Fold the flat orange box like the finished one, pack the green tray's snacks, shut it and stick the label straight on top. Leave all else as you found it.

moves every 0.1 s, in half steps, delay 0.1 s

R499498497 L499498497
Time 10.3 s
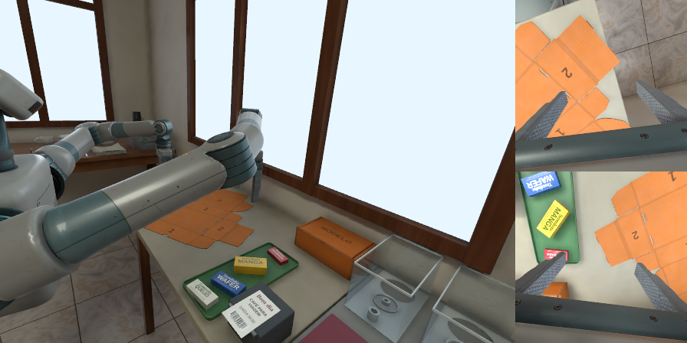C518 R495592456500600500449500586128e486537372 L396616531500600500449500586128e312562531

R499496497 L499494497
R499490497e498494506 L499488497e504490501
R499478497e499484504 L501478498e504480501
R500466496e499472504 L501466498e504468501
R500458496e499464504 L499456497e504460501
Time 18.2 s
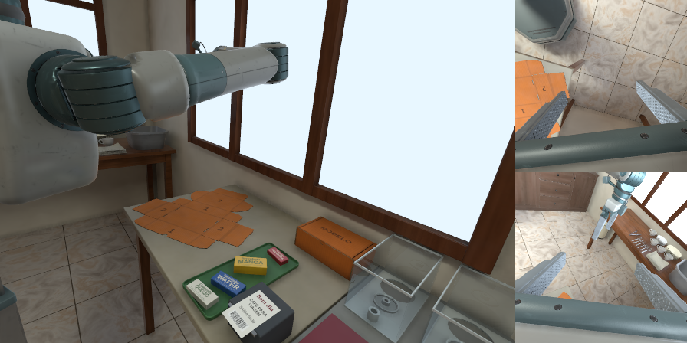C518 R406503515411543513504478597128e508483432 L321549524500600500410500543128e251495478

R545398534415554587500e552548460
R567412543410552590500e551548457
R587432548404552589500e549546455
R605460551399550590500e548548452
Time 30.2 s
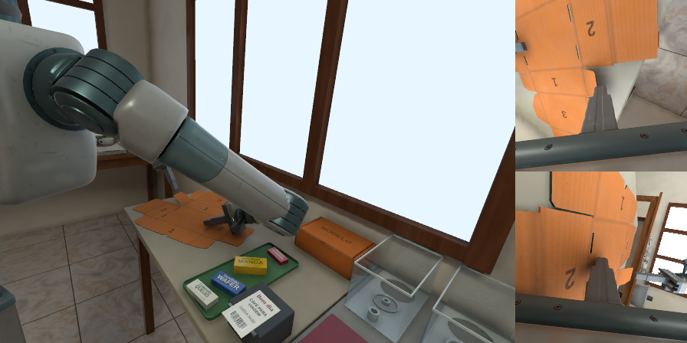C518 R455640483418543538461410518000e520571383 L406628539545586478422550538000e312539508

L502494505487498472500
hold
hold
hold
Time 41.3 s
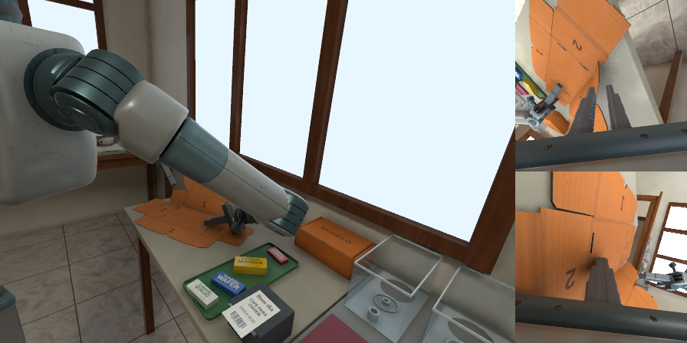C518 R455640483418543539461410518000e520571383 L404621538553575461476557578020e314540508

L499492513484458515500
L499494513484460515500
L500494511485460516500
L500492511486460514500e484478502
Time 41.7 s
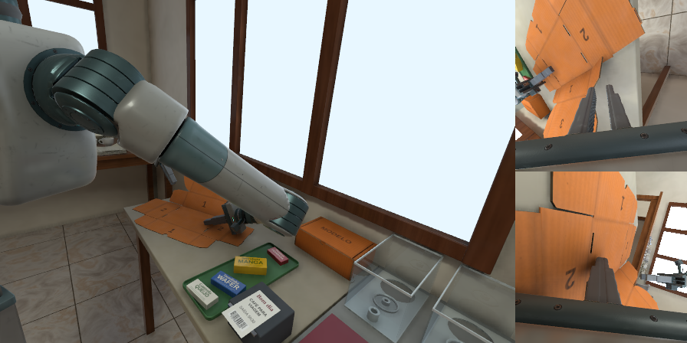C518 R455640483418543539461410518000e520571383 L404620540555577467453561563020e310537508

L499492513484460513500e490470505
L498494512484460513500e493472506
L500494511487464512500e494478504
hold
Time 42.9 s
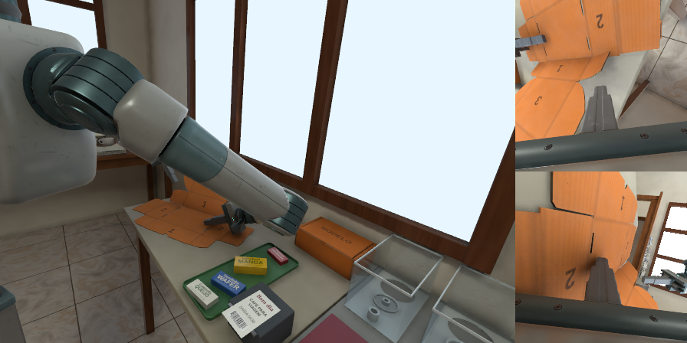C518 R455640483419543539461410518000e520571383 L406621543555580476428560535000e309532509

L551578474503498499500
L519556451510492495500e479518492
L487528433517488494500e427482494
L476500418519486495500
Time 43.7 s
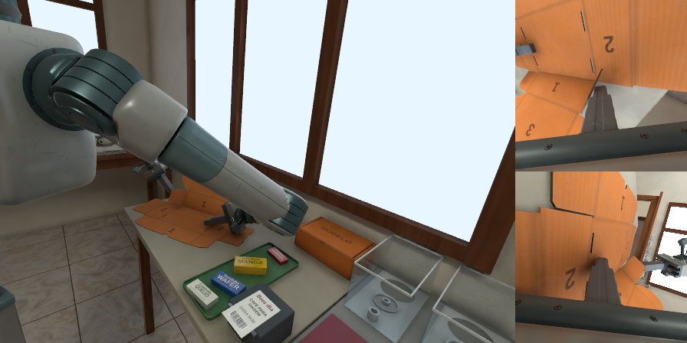C518 R455640483418543539461410518000e520571383 L411632524558582494425556536000e305530509

L524498460515496512500e531478510
L530500462518496515500e525520501
L536502467523494519500
L550506476526492523500
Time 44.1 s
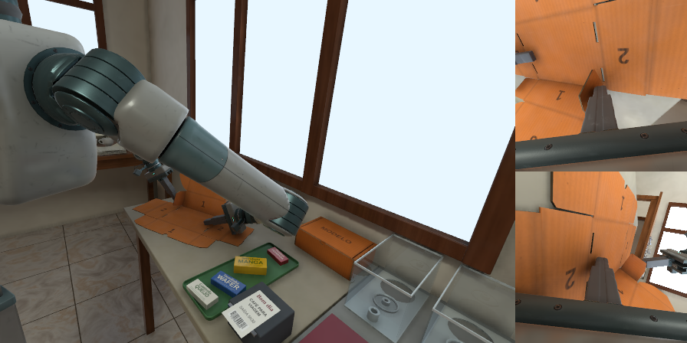C518 R455640483418543539461410518000e520571383 L415632517551586504420546539000e310525510

L564512484527492523500
L578524498523494519500
L574528509515496512500
L522510509505498504500
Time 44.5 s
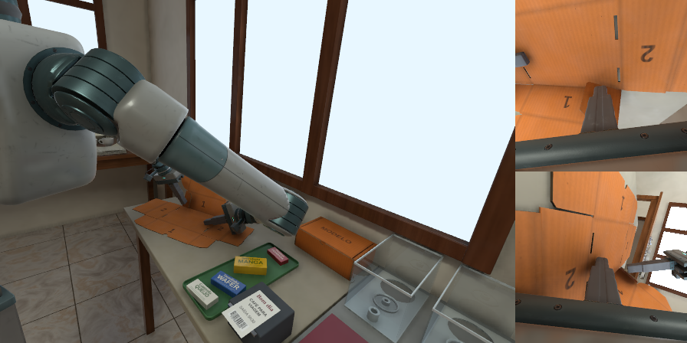C518 R455640483418543539461410518000e520571383 L428635514539590520413528541000e328533510

L463482501495502496500e454482502
L426470502484504485500e403466501
L424474514476506478500e394460498
L441482527473506477500e416464496
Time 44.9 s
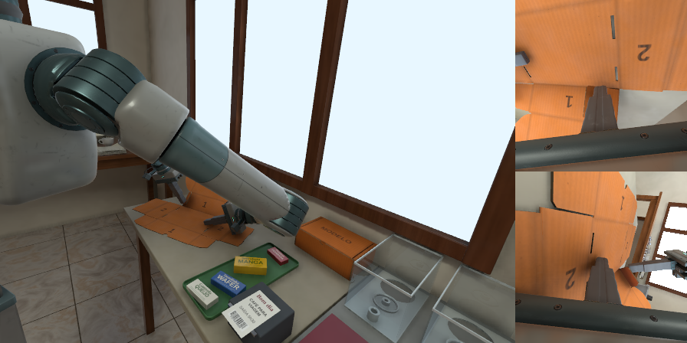C518 R455640483418543539461410518000e520571383 L421632515543589515415534541000e321531511

L457480535474506477500e436470495
L470470540478506479500e447480493
L482444547481504482500e450482491
L492424548484504485500e456484492
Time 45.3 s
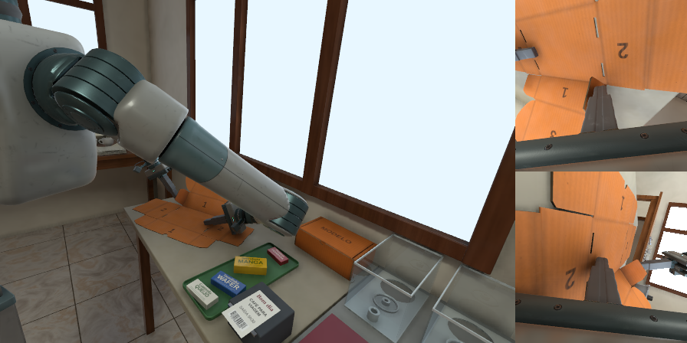C518 R455640483418543539461410518000e520571383 L413628520554584500422550538000e308525510

L498438533e476492495
Le486498497
L501492503498502499500
hold
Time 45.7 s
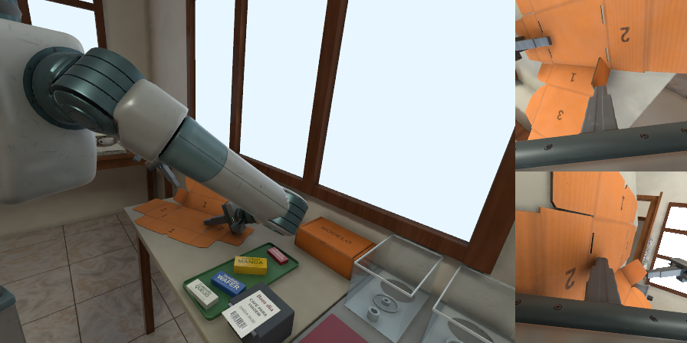C518 R455640483418543539461410518000e520571383 L413618526558581495425556536000e302523509

hold
hold
L510502468503510510500e524478509
L519502434507522520500e549462517
L527500407511530528500e573450522
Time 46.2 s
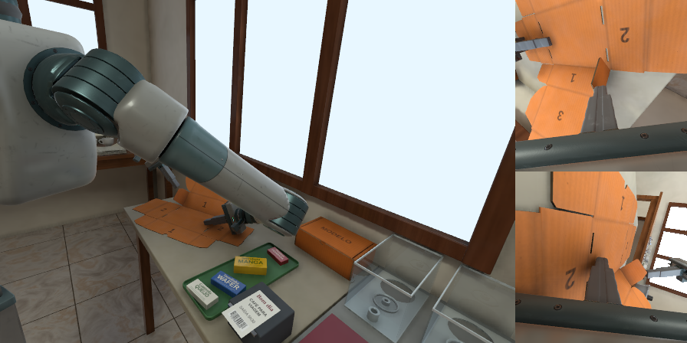C518 R455640483418543539461410518000e520571383 L413619525557582494425555537000e303523509

L526500403512532530500e586452520
L525500402512534530500e594458517
L524500404512534530500e602458513
L523498406512534530500
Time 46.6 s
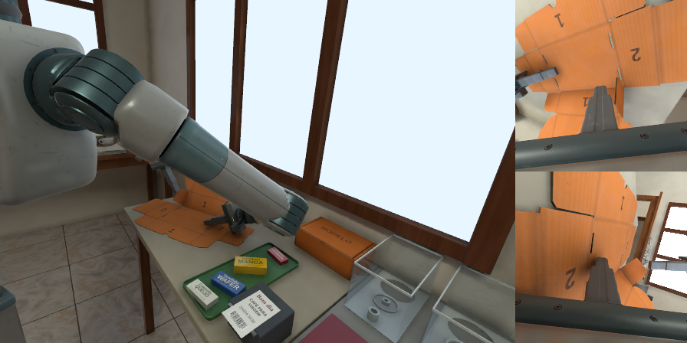C518 R455640483418543539461410518000e520571383 L417618508542590491426540554000e316515512

L523498406512532530500
L523498406510532530500
L524498404510532530500
L525500402510532530500e638476482
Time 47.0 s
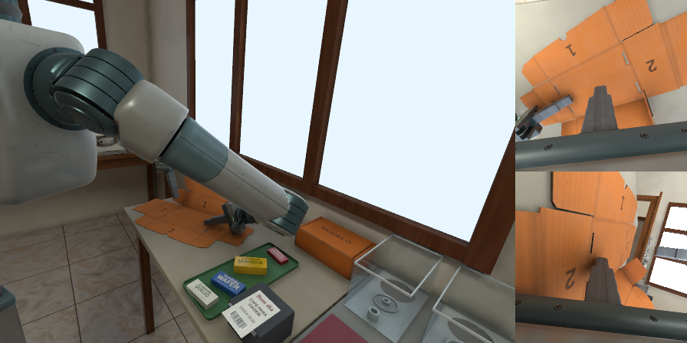C518 R455640483418543539461410518000e520571383 L421618492523597492433522571000e335509513

L526504399511532528500e646480472
L523516395510528525500
L520532392507522520500
L517550395506514513500
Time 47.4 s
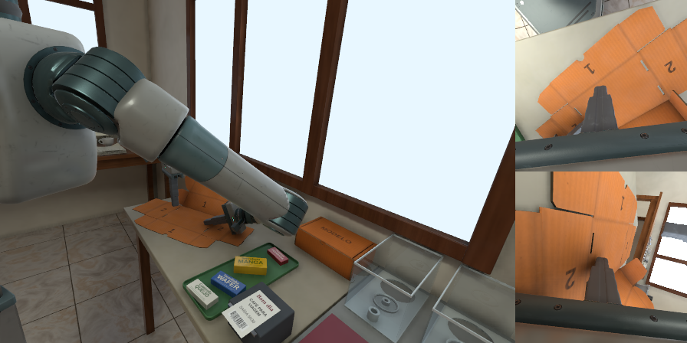C518 R455640483418543539461410518000e520571384 L426619471503600496446505584000e364506507

L513562398502508507500
L513570400
L510568405e565564465
L508548435e547548471
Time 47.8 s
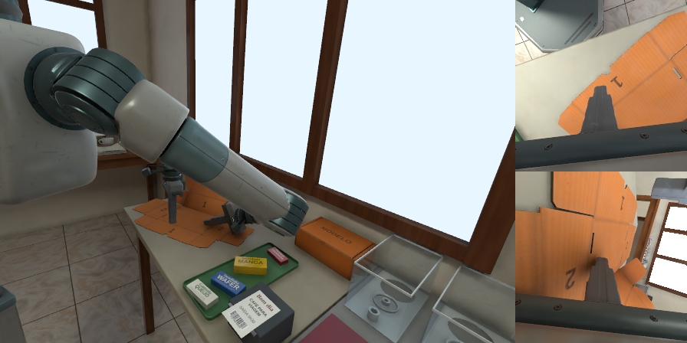C518 R455640483418543539461410518000e520571384 L428628455499600498451501587000e376514503

L504524467
hold
hold
hold
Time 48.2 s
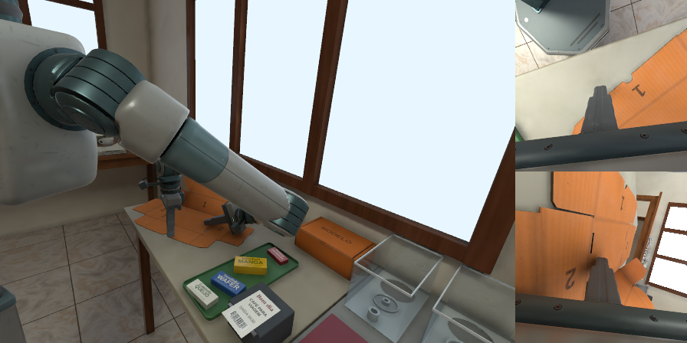C518 R455640483418543539461410518000e520571384 L429635447499600498451501587000e381520499

hold
hold
L499518502
L497534501
L497544501
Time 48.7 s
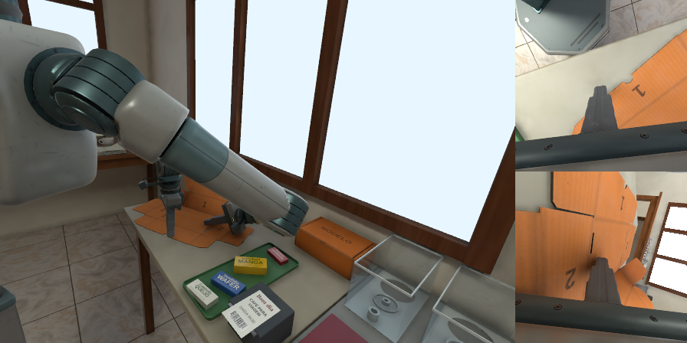C518 R455640483418543539461410518000e520571384 L430635447499600498451501587000e381520499

L500540504
L504526512
L507512520
L509506521
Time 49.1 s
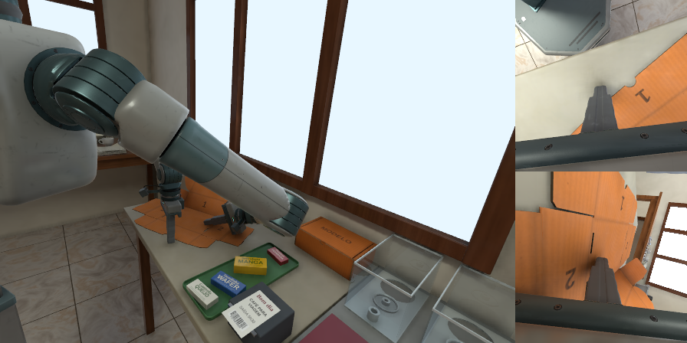C518 R455640483418543539461410518000e520571384 L430642447499600497451502587000e381526498

L507508520
L506500517
L506490517503500499500
L506480517e500476504
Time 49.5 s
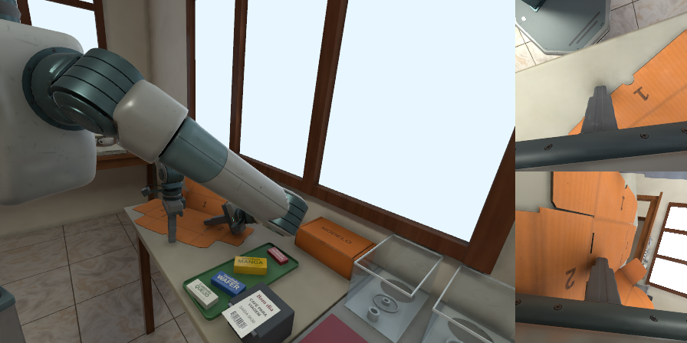C518 R455640483418543539461410518000e520571384 L430642448498600497451502587000e381526498

L506472517e503470503
L507466520e500462506
L510462523
L511458528
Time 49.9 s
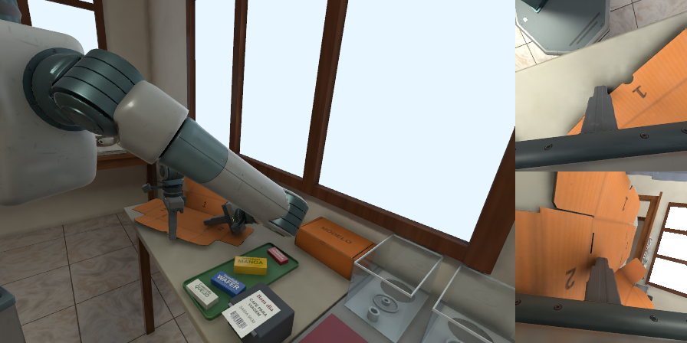C518 R455640483418543539461410518000e520571384 L431638449498600496451502587000e381522499

L512458530
L515462534
L516466536
L517470541
